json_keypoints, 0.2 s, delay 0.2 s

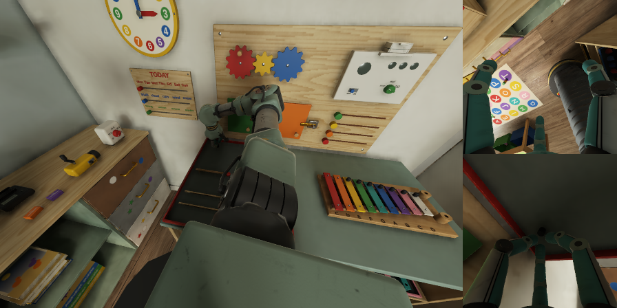R 316 -748 53, 3 -38 -92, 84 51 -18, 13, tips 0 -12 146, 17 10 147, -10 7 147. L 577 117 291, 0 0 -100, 0 -100 0, 142, tips 0 82 147, 71 -41 147, -71 -41 147. Base. Head -75 41. Camera 47 -84 590, 20 -72 -66, -96 -27 0
{"right": {"points": [312.3, -701.5, 163.8, 301.9, -755.9, 56.0, 329.9, -739.2, 50.0], "thumb": [0.0, -12.4, 146.5], "index": [16.7, 9.8, 146.8], "middle": [-9.9, 6.6, 146.6]}, "left": {"points": [577.6, 116.5, 410.7, 577.4, 35.7, 290.6, 577.4, 197.8, 290.9], "thumb": [0.0, 82.0, 146.6], "index": [71.1, -41.0, 146.5], "middle": [-71.1, -41.0, 146.5]}, "base": [0.0, 0.0, 0.000], "head": [-1.301, 0.723]}

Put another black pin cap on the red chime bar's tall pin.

{"right": {"points": [317.4, -729.2, 180.7, 295.5, -758.3, 64.3, 337.5, -745.0, 61.4], "thumb": [0.0, -19.6, 146.5], "index": [17.3, 9.8, 146.8], "middle": [-17.6, 10.2, 146.7]}, "left": {"points": [577.7, 116.4, 410.7, 577.6, 35.7, 290.4, 577.5, 197.8, 291.0]}, "head": [-1.299, 0.724]}
